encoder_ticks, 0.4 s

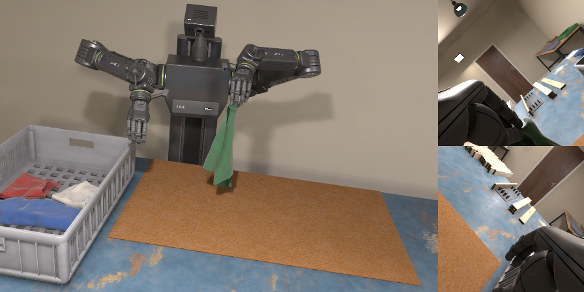R joints 123 41 -113 97 78 -60 59, 610 -175 227, 10 1 -99, 99 3 10, 38, tips 13 14 105, 18 65 105, 4 64 106, -11 65 103, -23 66 92. L joints 131 44 -104 108 65 -55 65, 581 100 363, 48 -12 -87, -84 22 -50, 0, tips 11 -32 104, 17 -43 106, 3 -42 106, -11 -38 103, -23 -40 92. Torso joints 619. Base. Camera 1890 -48 807, -91 8 -41, 4 99 10
3443,2517,760,3153,2932,1360,2721,38,13,14,105,18,65,105,4,64,106,-11,65,103,-23,66,92,3533,2550,864,3280,2787,1425,2783,0,11,-32,104,17,-43,106,3,-42,106,-11,-38,103,-23,-40,92,619,0,0,2048

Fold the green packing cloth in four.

3442,2518,760,3153,2932,1361,2719,38,13,14,105,18,65,105,4,64,106,-11,65,103,-23,67,92,3532,2549,864,3281,2782,1425,2787,0,15,-54,94,17,-30,100,4,-35,102,-11,-38,103,-23,-40,92,619,15,96,2005
